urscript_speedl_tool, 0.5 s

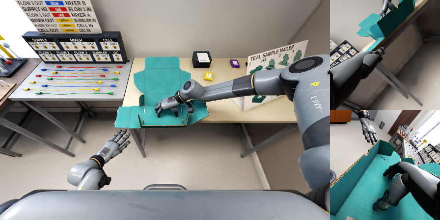R 13 606 395, -2 100 0, -100 -2 7, 83, tips 17 -5 123, 28 93 125, 6 95 124, -17 97 121. L -239 688 219, 11 96 27, -34 30 -89, 27, tips 58 -103 74, 33 -140 100, 6 -153 101, -22 -141 101. Base. Head 0 55. Camera 1483, 0 82 58, 100 0 0

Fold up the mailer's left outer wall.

speedl(in_tool([0.000, 0.000, 0.000, 0.00, 0.00, 0.00]), a=5) # right
rq_move(41) # right
set_thumb([0.000, -0.006, 0.000]) # right
set_index([0.000, 0.004, 0.000]) # right
set_middle([0.000, 0.004, 0.000]) # right
set_ring([0.000, 0.000, 0.000]) # right
speedl(in_tool([-0.035, -0.070, -0.080, -0.05, 0.13, 0.43]), a=5) # left
rq_move(184) # left
set_thumb([0.000, 0.000, 0.000]) # left
set_index([0.000, 0.000, 0.000]) # left
set_middle([0.000, 0.000, 0.000]) # left
set_ring([0.000, 0.000, 0.000]) # left
set_base([0.000, 0.000, 0.000])
set_head([0.00, 0.00])
